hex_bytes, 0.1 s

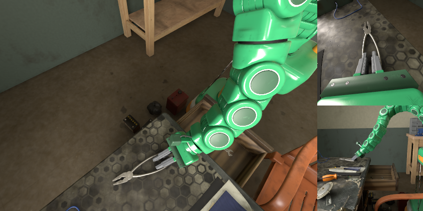R 20 515 69, -70 64 -31, -40 0 92, 15. Camera 1293, 3 88 48, 100 -3 0

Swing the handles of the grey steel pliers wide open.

7FD8028048008008007EF
